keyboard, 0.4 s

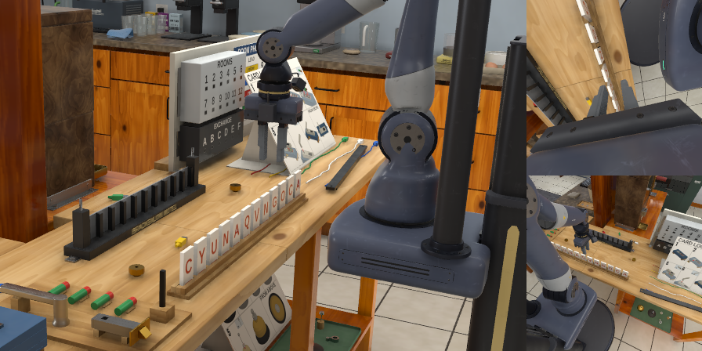R 36 406 1561, 1 100 0, 94 -1 -35, 26. Base. Camera 1389, 1 28 96, 100 -5 0

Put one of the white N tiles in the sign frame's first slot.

> a43 f27 s79
